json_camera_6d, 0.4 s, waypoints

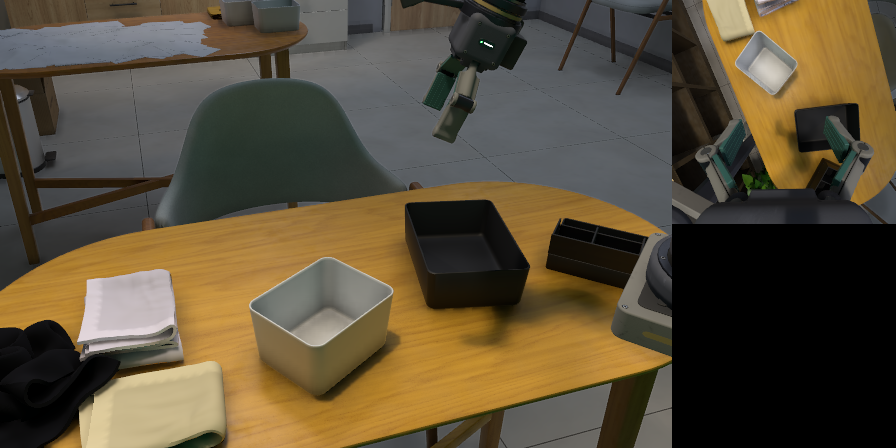R 119 -121 768, -38 80 46, 1 -49 87, 96. Camera 596, 0 -86 -51
{"arm": {"position": [0.119, -0.121, 0.768], "rotation": [-0.924, -0.339, -0.177, 0.015, -0.494, 0.869], "gripper": 0.096}}

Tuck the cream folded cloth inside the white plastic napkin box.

{"arm": {"position": [0.008, -0.030, 0.748], "rotation": [-0.841, -0.435, -0.322, -0.091, -0.474, 0.876], "gripper": 0.096}}
